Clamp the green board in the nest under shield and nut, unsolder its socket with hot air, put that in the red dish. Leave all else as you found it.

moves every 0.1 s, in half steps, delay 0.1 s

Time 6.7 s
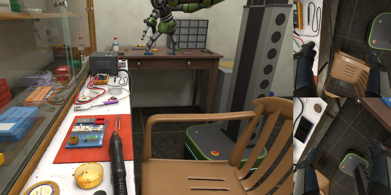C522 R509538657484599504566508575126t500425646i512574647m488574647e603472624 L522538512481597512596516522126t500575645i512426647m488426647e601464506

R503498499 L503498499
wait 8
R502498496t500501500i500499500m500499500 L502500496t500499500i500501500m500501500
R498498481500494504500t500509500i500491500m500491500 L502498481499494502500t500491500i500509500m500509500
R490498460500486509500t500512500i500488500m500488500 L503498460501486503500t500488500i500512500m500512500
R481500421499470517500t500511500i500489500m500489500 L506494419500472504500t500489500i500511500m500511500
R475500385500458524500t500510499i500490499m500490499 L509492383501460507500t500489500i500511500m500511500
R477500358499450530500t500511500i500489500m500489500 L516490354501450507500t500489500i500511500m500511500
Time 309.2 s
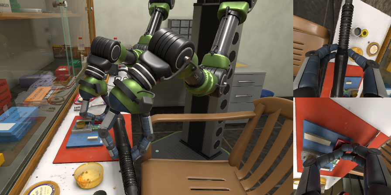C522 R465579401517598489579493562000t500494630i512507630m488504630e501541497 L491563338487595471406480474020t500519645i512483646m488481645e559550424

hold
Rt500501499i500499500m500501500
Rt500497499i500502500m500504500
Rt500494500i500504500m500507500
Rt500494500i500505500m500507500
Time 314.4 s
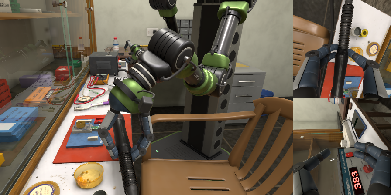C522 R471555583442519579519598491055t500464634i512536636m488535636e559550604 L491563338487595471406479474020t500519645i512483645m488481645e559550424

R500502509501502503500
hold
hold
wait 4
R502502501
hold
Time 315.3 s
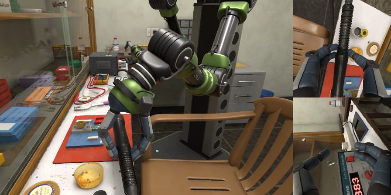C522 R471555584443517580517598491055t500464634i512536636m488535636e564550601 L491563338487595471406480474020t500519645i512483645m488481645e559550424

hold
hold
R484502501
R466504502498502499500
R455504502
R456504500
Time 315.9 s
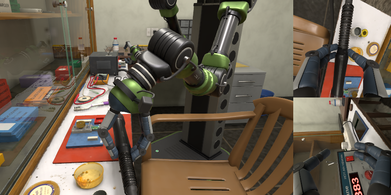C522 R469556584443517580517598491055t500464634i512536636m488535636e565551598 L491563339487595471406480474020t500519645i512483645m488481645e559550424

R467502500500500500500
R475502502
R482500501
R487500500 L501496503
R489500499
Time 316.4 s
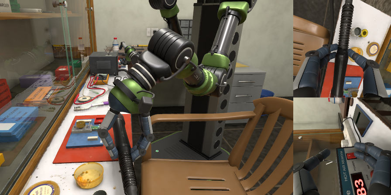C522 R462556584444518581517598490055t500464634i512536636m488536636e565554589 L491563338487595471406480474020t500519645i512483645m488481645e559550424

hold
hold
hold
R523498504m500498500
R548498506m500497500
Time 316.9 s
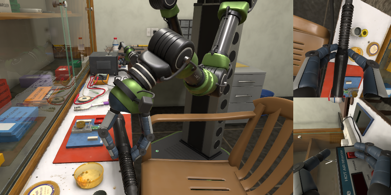C522 R461557584444518581518598491055t500464634i512536636m488537636e565555588 L491563339487595471406479474020t500519645i512483645m488481645e559550424

R571500508
R575500510m500499500
R555500510m500501500
hold
R510500502
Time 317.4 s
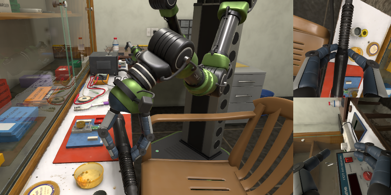C522 R472556585443518580517598491054t500464634i512536636m488535636e563549602 L491563339487595471406479474020t500519645i512483645m488481645e559550424

hold
hold
hold
L499506502498502499500
L496518500496504498500
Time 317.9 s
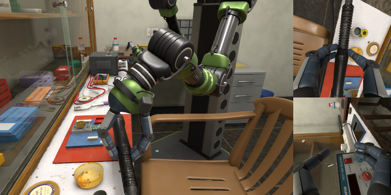C522 R474556585444518581517598491055t500464634i512536636m488536636e563549604 L491563338487595471406480474020t500519645i512483645m488481645e559550424

L490540498494506499500
L486554496492508498500
L486562498490510498500
L487554499492508498500
L491542500494506499500t500472487i500523489m500526488
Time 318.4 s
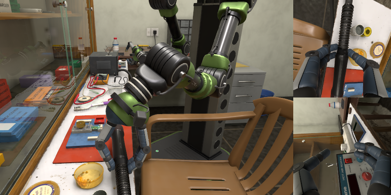C522 R474556585444518581517598490055t500464634i512536636m488536636e563549604 L489572338487594468404480479020t500519645i512483646m488481645e560552426

L497528501
L499518502
L502510501
hold
hold
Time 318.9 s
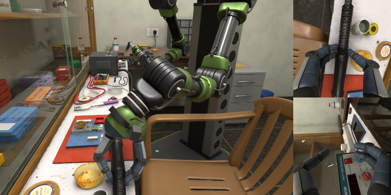C522 R474556585444518581517598490055t500464634i512536636m488536636e563549604 L488578337487593467404480482020t500519645i512483645m488481645e560553427

hold
hold
hold
L502502501t500478491i500517493m500520493
Lt500492498i500506498m500507498
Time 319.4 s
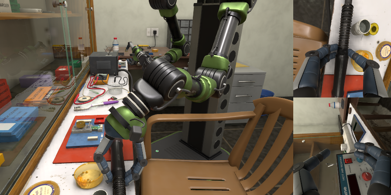C522 R474557585444518581517598490055t500464634i512536636m488536636e563549604 L488578337487593467404480482020t500519645i512483645m488481644e560553427

Lt500501500i500499500m500499500
Lt500502499i500498500m500498500
Lt500502499i500496500m500496500
L501502503t500502499i500495500m500495501
Lt500504500i500494500m500492502
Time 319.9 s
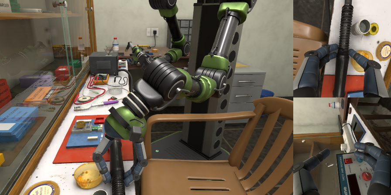C522 R474557585444518581517598490055t500464634i512536636m488536636e562549604 L488578337487593466404480482026t500524645i512481646m488481644e560553427

Lt500504501i500495501m500489504
L502500501t500504501i500496501m500488504
L502494501t500501501m500487504
L502484501m500486504
L502466501t500499500m500486503
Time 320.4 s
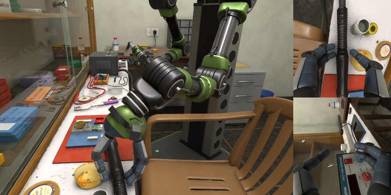C522 R474557585444518581517598490055t500464634i512536636m488536636e563549604 L487578338487593466404480482036t500528646i512474646m488477645e560553427

L502444501m500489502
L502416501m500501500
L502400501m500508499
L502404501m500509498
L501424503
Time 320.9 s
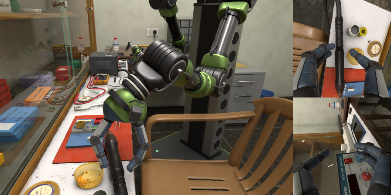C522 R474556585444518581517598490055t500464634i512536636m488536636e563549604 L488566337487593466404480482040t500528646i512474647m488467648e558550424

L501454503
hold
L502492501m500501500
hold
hold
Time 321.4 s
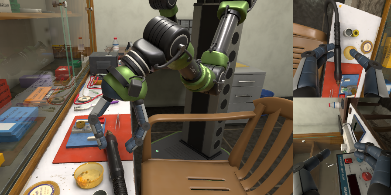C522 R474556585444518581517598490055t500464634i512536636m488536636e563549604 L488556338487593466404480482037t500528646i512474647m488473646e556548422

hold
hold
hold
hold
hold
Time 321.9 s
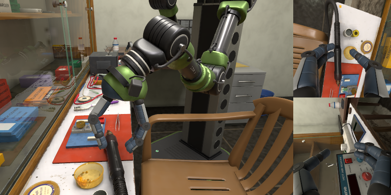C522 R474556585444518581517598490055t500464634i512536636m488536636e563549604 L488556337487593466404480482037t500528646i512474647m488474646e556548422

hold
hold
hold
hold
hold
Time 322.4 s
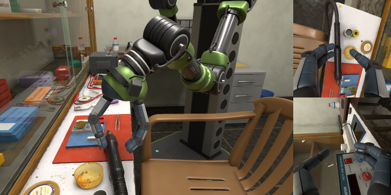C522 R474556585444518581517598490055t500464634i512536636m488536636e563549604 L488556337487593466404480482037t500528646i512474647m488474646e556548422

hold
hold
hold
hold
hold
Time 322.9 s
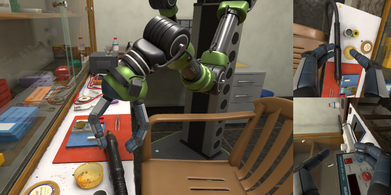C522 R474556585444518581517598490055t500464634i512536636m488536636e563549604 L488556337487593466404480482037t500528646i512474647m488474646e556548422

hold
hold
hold
hold
hold
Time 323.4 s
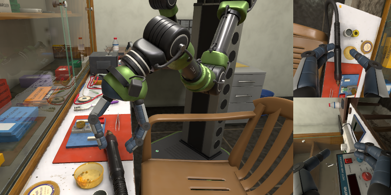C522 R474556585444518581517598490055t500464634i512536636m488536636e563549604 L488556337487593466404480482037t500528646i512474647m488474646e556548422

done
